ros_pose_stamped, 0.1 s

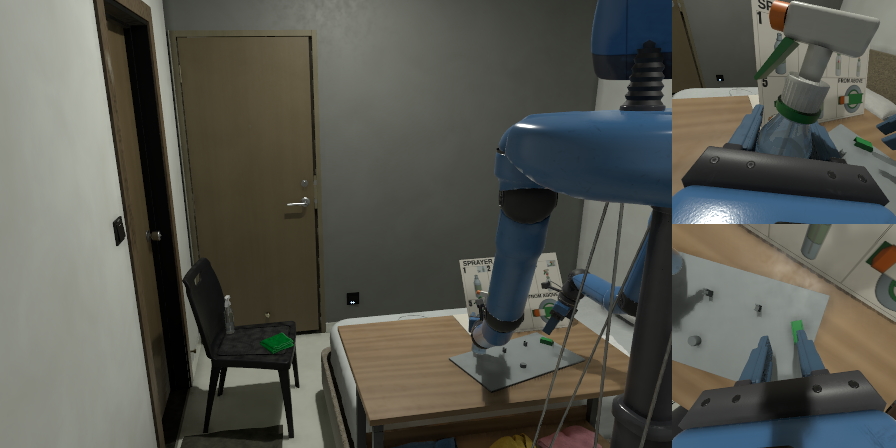R 554 -276 885, 29 22 -93, 59 -81 -1, 36. L 623 -45 928, 84 -51 -17, -52 -85 0, 57. Base. Camera -788 864 1735, 93 -24 -27, -26 -97 -2
right_pose: {position: {x: 0.5542, y: -0.2764, z: 0.8849}, orientation: {x: -0.933, y: -0.306, z: -0.178, w: 0.061}}
right_gripper: {position: 0.0363}
left_pose: {position: {x: 0.6231, y: -0.0454, z: 0.9276}, orientation: {x: 0.737, y: -0.207, z: 0.619, w: 0.175}}
left_gripper: {position: 0.0567}
base: {forward: 0.0000, left: 0.0000, turn_left: 0.000}

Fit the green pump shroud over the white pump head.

right_pose: {position: {x: 0.5589, y: -0.2985, z: 0.8724}, orientation: {x: -0.932, y: -0.301, z: -0.190, w: 0.065}}
left_pose: {position: {x: 0.6235, y: -0.0461, z: 0.9273}, orientation: {x: 0.737, y: -0.208, z: 0.619, w: 0.174}}
left_gripper: {position: 0.0458}
base: {forward: 0.0002, left: -0.0002, turn_left: 0.000}
